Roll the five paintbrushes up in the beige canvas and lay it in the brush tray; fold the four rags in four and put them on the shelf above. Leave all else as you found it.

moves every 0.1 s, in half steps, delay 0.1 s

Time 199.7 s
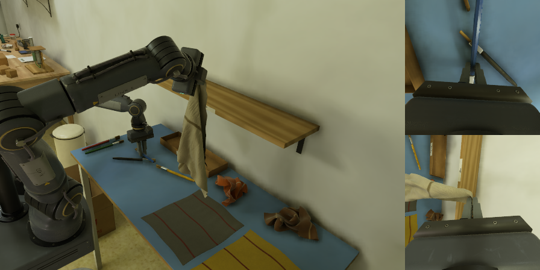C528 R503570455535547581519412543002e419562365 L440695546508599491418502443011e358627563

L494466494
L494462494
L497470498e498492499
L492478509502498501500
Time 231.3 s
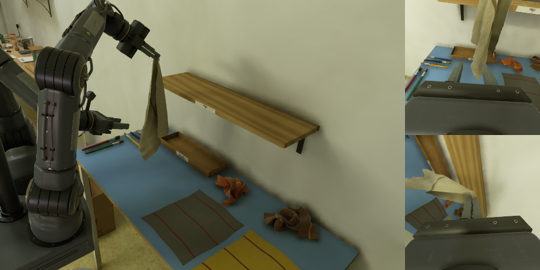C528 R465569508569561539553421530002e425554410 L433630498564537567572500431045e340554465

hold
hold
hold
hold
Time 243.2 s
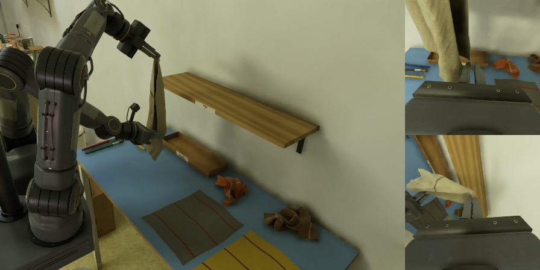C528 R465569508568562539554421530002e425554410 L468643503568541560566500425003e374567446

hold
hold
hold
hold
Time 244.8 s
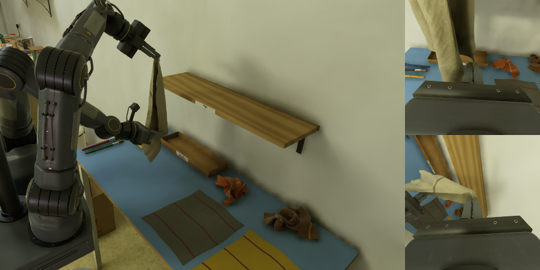C528 R465569508568562539554421530002e425554410 L468643503568541560566500425002e374566446

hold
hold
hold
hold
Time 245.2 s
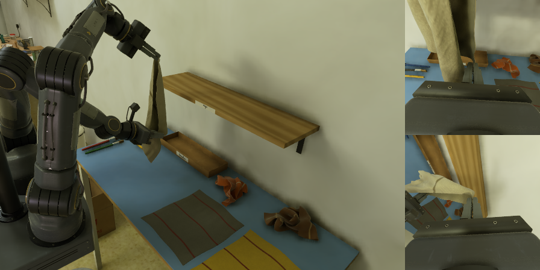C528 R465569508568562539554421530002e425554410 L468643503568541560566500425002e374566446

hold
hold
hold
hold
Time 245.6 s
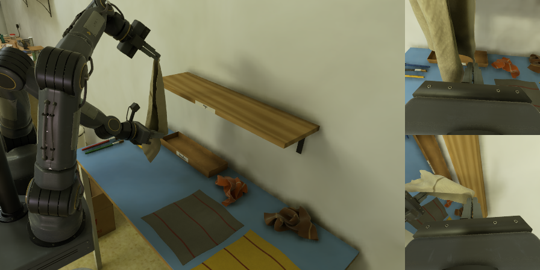C528 R465569508568562539554421530002e425554410 L468643503568541560566500425002e374566446

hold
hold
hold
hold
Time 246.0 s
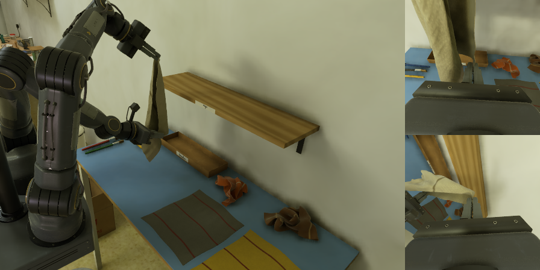C528 R465569508568562539554421530002e425554410 L468643503568541560566500425002e374566446

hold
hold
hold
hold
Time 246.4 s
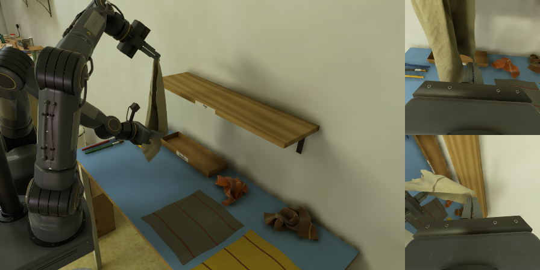C528 R465569508568562539554421530002e425554410 L468643503568541560566500425002e374566446

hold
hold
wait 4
R498500495503502504500 L486490508499506502500
R500502488508506507500 L477484517497514505500e469474531
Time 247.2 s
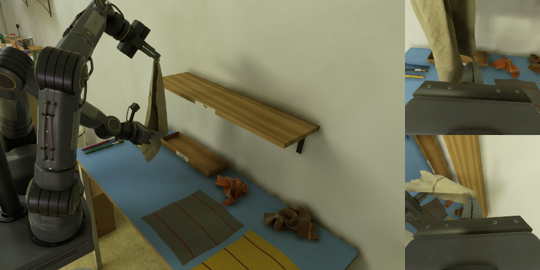C528 R465569508568562539554421530002e425554410 L468643503569541560566501425002e374566446

R502504485509506508500 L470480520494518506500e462468543
R502504485509504509500 L469482519494518506500e459466557
R503506486509504509500 L470480520496518507500e457464572
R502508488509506509500 L471482523496516507500
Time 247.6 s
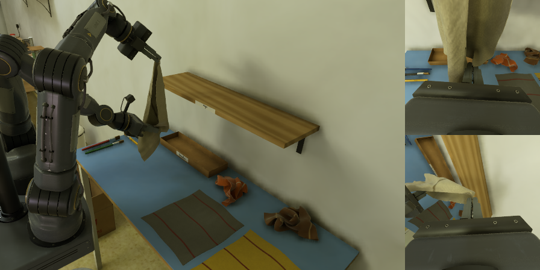C528 R466570505566563541560423523002e426554407 L462639508573546550556501417002e367560455

R501508487509506509500 L472482521497516505500
R502510485510506510500 L472482521497518505500
R503510486511506509500 L473480519496518507500
R503510486509504508500 L475482520496518507500
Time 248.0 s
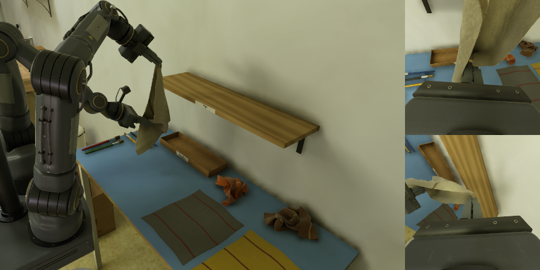C528 R467572502563565542566426515002e426554403 L457636512577551539545501410002e357554471

R502512485509504509500 L477482521496516507500
R502514485509506509500 L477482521496516507500
R503514486509506508500 L479482520497512510500
R505514487509504508500 L478484522497508514500
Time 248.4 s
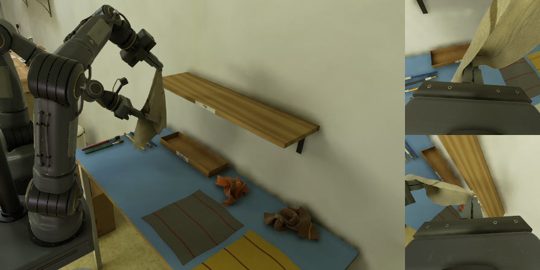C528 R468575500561566544570429509002e427555398 L453633516578556529535500406002e347553481

R505514487509504509500 L478484522496508516500
R503514486509506509500 L476482523496506516500
R504516489511506509500 L475484525495506518500
R505516487511504509500 L476484523495506518500
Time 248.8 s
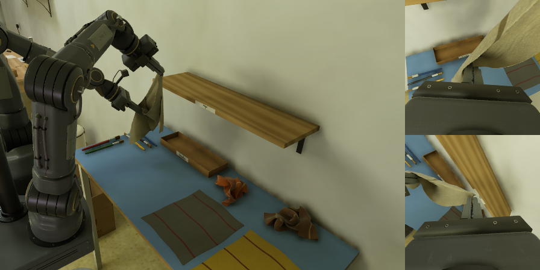C528 R470579498558567547575434500002e428555394 L447629522572566522529501404002e345552478

R505516487509504509500 L477484524496506516500
R507516488509506509500 L478484522496506516500
R506518490509510509500 L478486522495506518500
R506520490509514512500 L479486520496506519500
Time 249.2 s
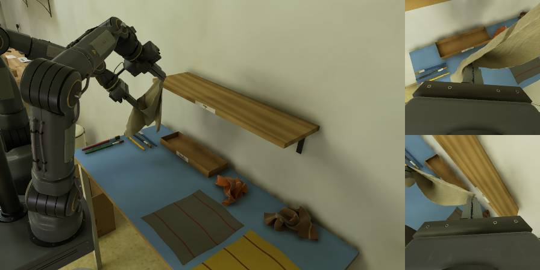C528 R471583495556567549579439493002e428556390 L443626527564575516524500403002e345552476

R506520490509514512500 L484486516497506517500
R507522488509516512500 L485488515498506515500
R507524488508516514500 L486490513504510514500
R506524490508514514500 L487490511509512512500
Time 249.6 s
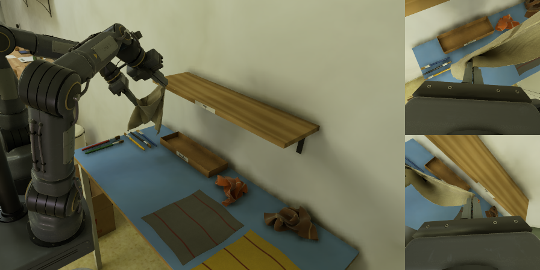C528 R473587493555569547583448480002e428556389 L440624531555583512520501402002e349553476

R504526489509514512500 L487488511514512512500
R505528487508516511500 L488488509515512511500
R507530488508516511500 L488488509516514509500
R508530491509514512500 L490492510515514511500
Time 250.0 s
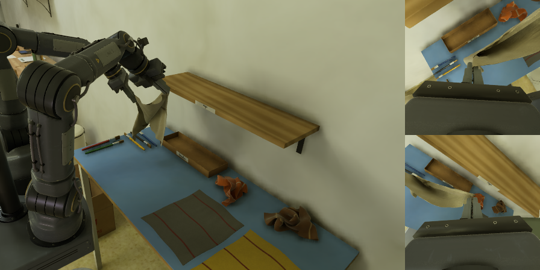C528 R475594491554571545584457468002e428556388 L437621533549586515510512401002e350553476

R506532490509516512500 L490492510515514511500
R507532488509516512500 L491490509515512511500
R504534489509516512500 L489490508515512511500
R506534490509514512500 L490492506515514511500
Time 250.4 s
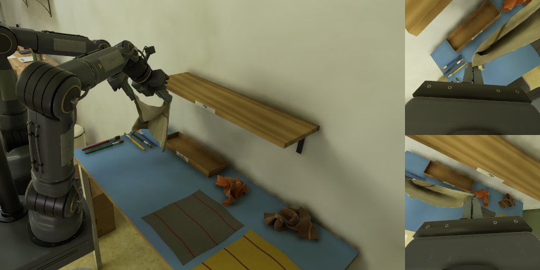C528 R477600489553573544584466457002e428557387 L436620536545587519500522402002e351553475

R506536490508514514500 L492492507515514511500
R507538488508516514500 L493492505515514511500
R507538488509516512500 L494492503515512511500
R504540489509516512500 L494494503515512511500
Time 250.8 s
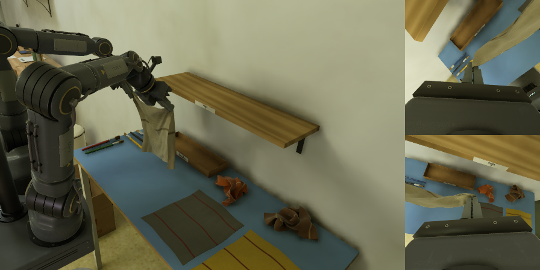C528 R479609487550575543580478444002e428557387 L434618537539588525487532406002e351553474

R506540490509514512500 L495494502515514511500
R505538491508514511500 L497494501515512511500
R502524492 L497496501510508506500
R500506496501504503500
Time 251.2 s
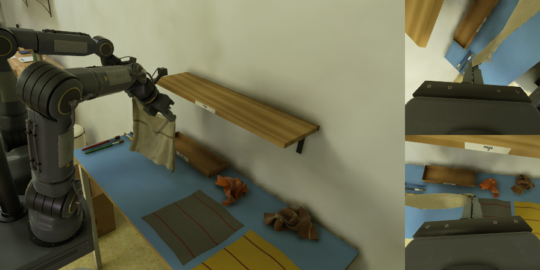C528 R480617485548576543575488435002e428557387 L434617538535588531476540412002e352553472

R497498498
hold
hold
R498498499
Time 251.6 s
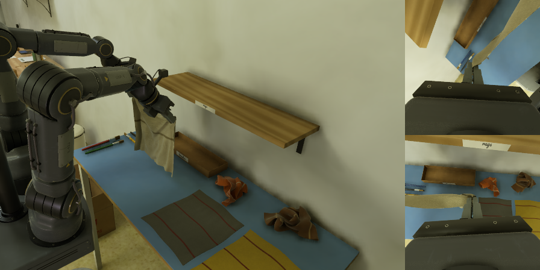C528 R480618485548577542575489435002e428557387 L434617538535588531476541412002e352553471

hold
hold
hold
hold
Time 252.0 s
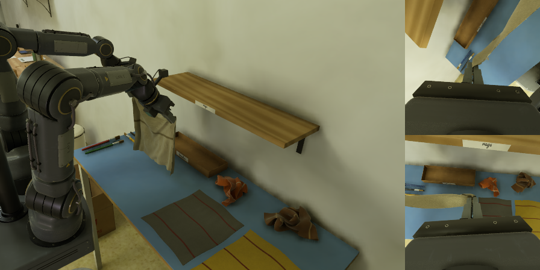C528 R480618485548577542575489435002e428557387 L434617538535588531476541412002e352553471

hold
hold
hold
hold
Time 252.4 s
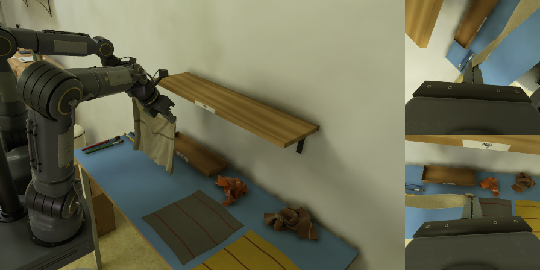C528 R480618485548577542575489435002e428557387 L434617538535588531476541412002e352553471

hold
hold
hold
hold
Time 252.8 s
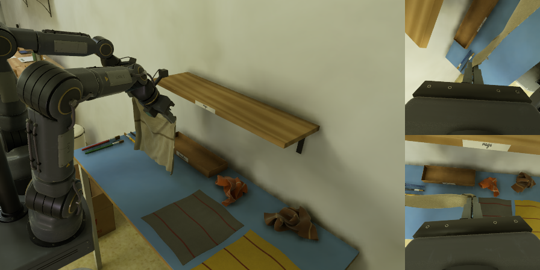C528 R480618485548577542575489435002e428557387 L434617538535588531476541412002e352553471

hold
hold
hold
hold
R528500527 L528498527502500497500
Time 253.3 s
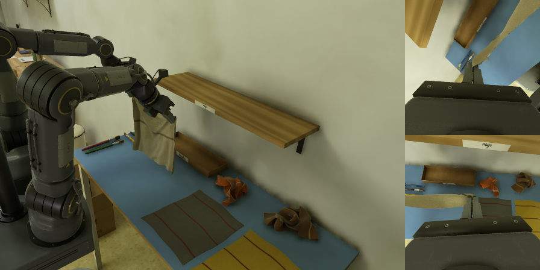C528 R480618485548577542575489435002e428557387 L434617538535588531476541412002e352553471

R559500554 L557500553503500495500
R570504562e515494584 L567504565506500494500
R562504553 L558504556507500492500
R545502542 L547504543507500492500
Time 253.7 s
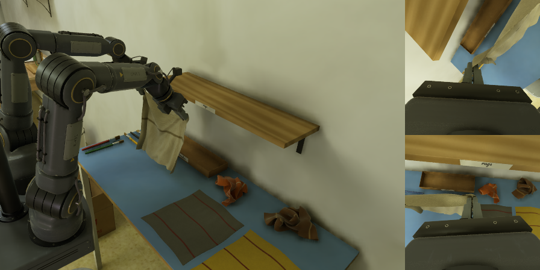C528 R492618495548577542575489435002e431556399 L445618548538586534477544413002e363555476

R537506532 L536506534507500492500
R524508523 L524506523507500492500
R514510512 L514510512506500494500
R501514503499500502500 L502516501501500498500
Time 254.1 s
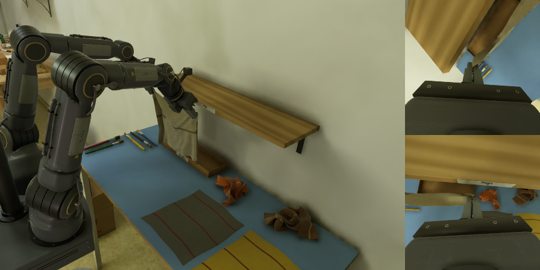C528 R499620502548577542575489435002e434556410 L452620555542583537480549415002e371558480

R492522493498500503500 L492524493496500503500
R483534486497500505500 L483534486495500504500
R477542480494500506500 L477542480496500507500
R473546475494500506500 L472546477496500507500
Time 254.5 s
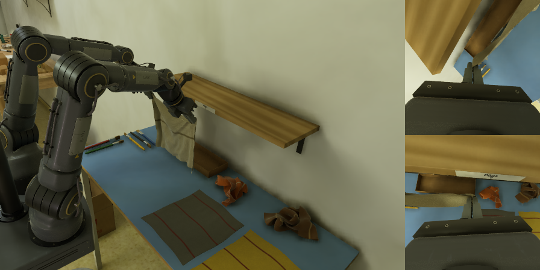C528 R498626500546579541575490435002e435557411 L451626553540584536479547414002e372558480

R469548473494500506500 L469548473494500506500
R466550471493500508500 L466550471494500506500
R462550470493500508500 L463550468494502506500
R458552465493500508500 L460552466494502506500
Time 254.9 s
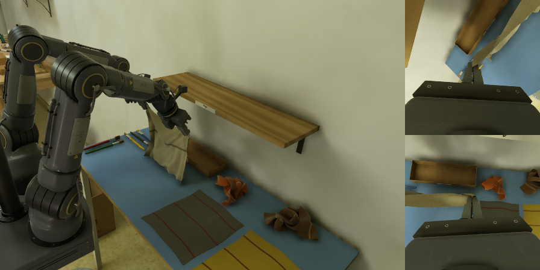C528 R491637495542583537576490436002e434556409 L444637548536587533477542413002e371557478

R454554460492500509500 L454554460494500506500
R451556456492500509500 L450556458494500506500
R449556455493500508500 L448556457494500506500
R446558454493500508500 L446558454494500506500
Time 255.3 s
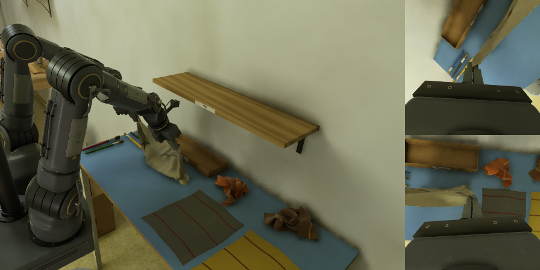C528 R483647488537587533576492436002e433556407 L436647541533590529475539411002e367556476

R446558454493500508500 L446558454495500504500
R449556455492500509500 L449558455496500507500
R452552459493500508500 L454554460496500507500
R454554460493500508500 L454552460494500506500
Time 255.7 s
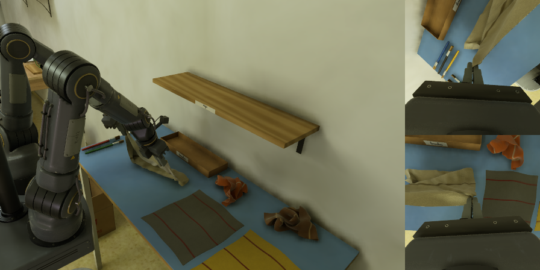C528 R471661477531591528577493436002e432556406 L424661530529592526473534410002e364555475

R457550462493500508500 L456548464494500506500
R458548465493500508500 L458548465494500506500
R458550465493500508500 L458550465494500506500
R460548466493500508500 L459550463494500506500
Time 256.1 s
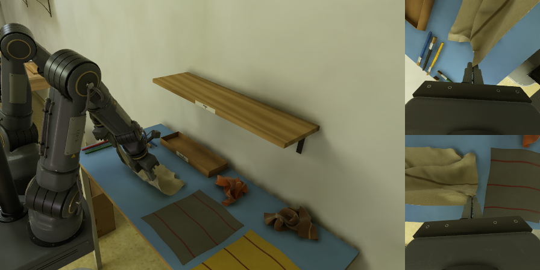C528 R462672469527593524577494437002e431556409 L415672523525594523472529409002e365556475

R461548464493500508500 L459548463494500506500
R462546465493500508500 L461546467494500506500
R461544467494500506500 L460544469494500506500
R461544467494500506500 L462544470494500506500
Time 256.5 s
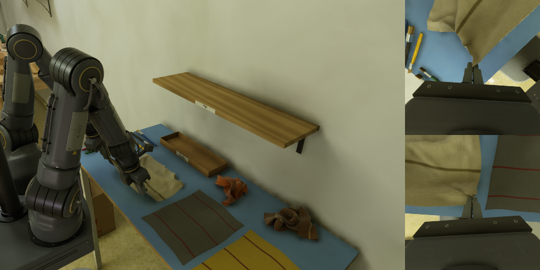C528 R454683462521596519578495437002e431556416 L407682516521596519471525408002e368556479

R464540471494500506500 L467540470495500504500
R477526480495500504500 L477526480
hold
hold
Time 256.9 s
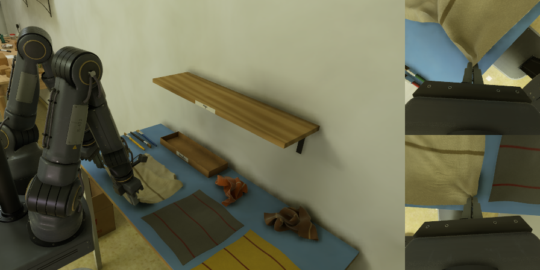C528 R449689457518597516578496437002e426558428 L401689511518597517471522407002e373558484

hold
R498500499
hold
hold
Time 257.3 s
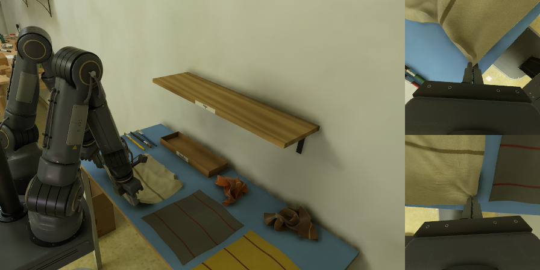C528 R449689457518597516578496437002e426558428 L401689511518597517470522407002e373558484

L501500498
hold
hold
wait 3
R491504492492494509500 L490502494491502509500
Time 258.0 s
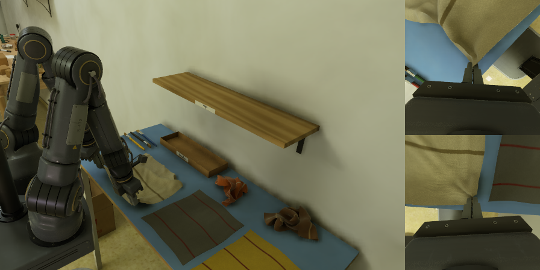C528 R449689457518597516578496437002e426558428 L402689511518597517470522407002e373558484

R482506483486488517500 L482506487484504516500
R481506480484486521500 L481506485482506520500e515506497
R479506481481486521500 L479506484484506521500e523510488
R477506480481486521500 L477506485482506520500e529512489
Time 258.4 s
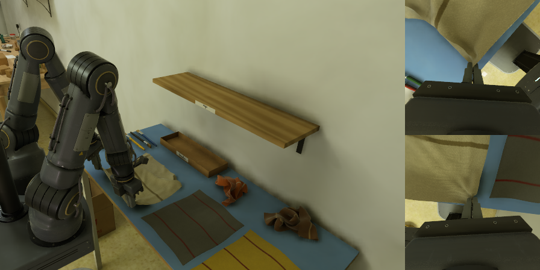C528 R446691455508599509582498443002e439560420 L399691509509599508467510406002e374559485

R479506481483486522500 L478508486482504520500e534514489
R479506481483486522500 L478508486482504520500e538518489
R477508480481486521500 L478508486482504520500e539522488
R477506480481484521500 L477506485482504520500e544524488
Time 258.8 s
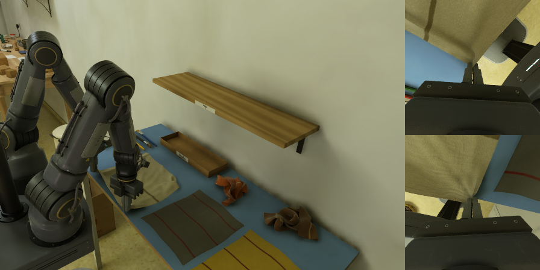C528 R442692451492600495587505451002e449564418 L395692506495600495463493407002e381562482

R480506482482486520500 L480506487485506519500e541524489
R488504489488492514500 L487504490489504512500e528516495
hold
R497498498
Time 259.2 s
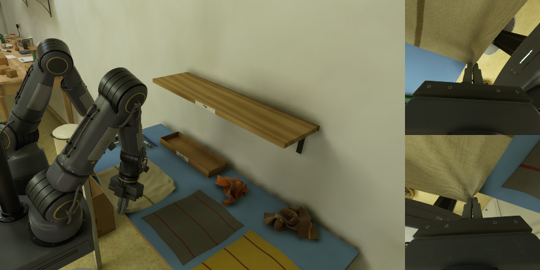C528 R438694448479596482590512459002e455568421 L391694503482597484462478410002e389566480

L497498501
hold
R500500500501500498532 L499498502500500500532
L498500499
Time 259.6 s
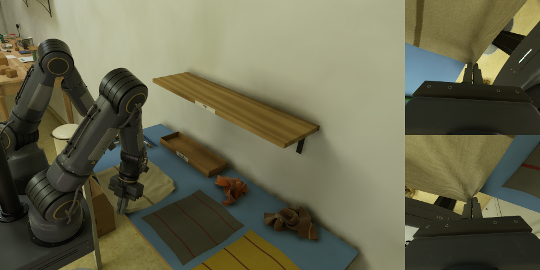C528 R438693448479596482590512459002e455568421 L391693503482597484462478410002e389567480

L498500499
hold
R498498499
hold
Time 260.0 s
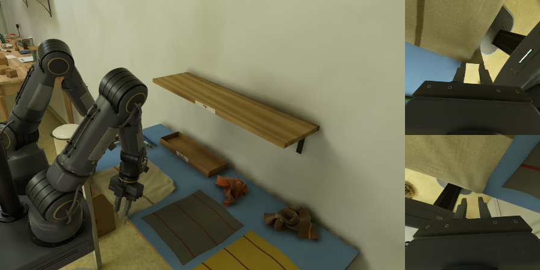C528 R438694448479596482590512459026e455568421 L391694503482597484462478410030e389567480

hold
hold
hold
hold
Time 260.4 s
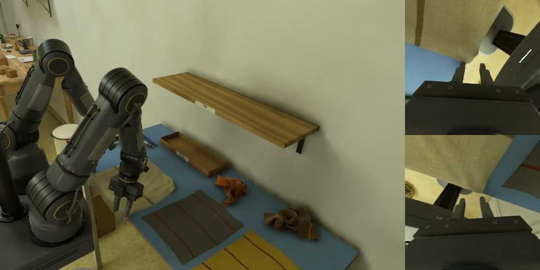C528 R438693448479596482590512459034e455568421 L391694503482597484462478410034e389567480

R501484494 L494486499e494496483
R504468489 L488472500e485490466
R502462488500500500500 L488466500
R502466492 L491468504
